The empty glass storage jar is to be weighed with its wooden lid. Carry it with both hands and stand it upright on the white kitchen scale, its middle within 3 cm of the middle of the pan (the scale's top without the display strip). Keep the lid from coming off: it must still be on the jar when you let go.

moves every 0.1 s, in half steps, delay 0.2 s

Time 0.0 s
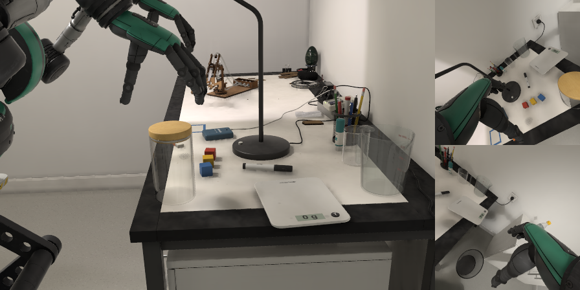C521 R481547424500600500600500501096t515488623i521606624m504606625r487607622l472604602e450515340 L471547545500600499400500497096t515512623i521394624m504394625r487393622l472396602e386554559

hold
Lt507496501i500497499m500499500
Lt537473501i501491496m500491499r500496499
Lt558443487i503475486m500478495r498487495l497496497
Lt552417467i505469479m500461482r496472485l494491493
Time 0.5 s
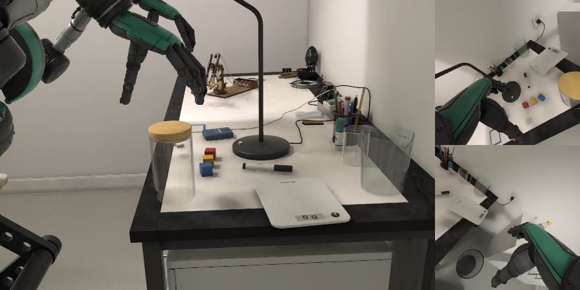C521 R481547424500600500600500501096t515488623i521606624m504606625r487607622l472604602e450515340 L471547545500600499400500497096t519510624i521393624m504393625r487393622l472396602e386554559

Lt513411453i505469475m500464479r496469480l490484486
Lt487436462m500480487l491484485
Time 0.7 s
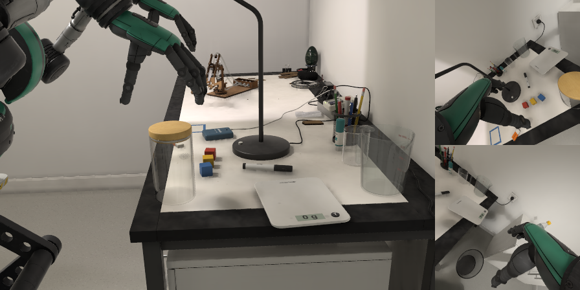C521 R481547424500600500600500501096t515488623i521606624m504606625r487607622l472604602e450515340 L471547545500600499400500497083t562477620i523379617m504379623r487385619l471395602e386554559

Li501494493m500490492r498488488l493487486
Lt486488494m501496496l497494493
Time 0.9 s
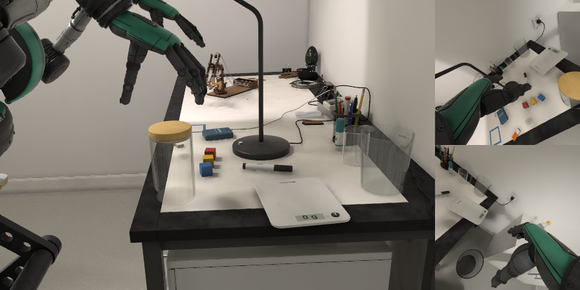C521 R481547424500600500600500501096t515488623i521606624m504606625r487607622l472604602e450515340 L471547545500600499400500497047t577419587i526360601m504353608r484363605l465386596e386554559

Lt492495499i500499499r499497497l498496495
Rt507504501i500503499m500501500 Li500500499m500498497l499498497
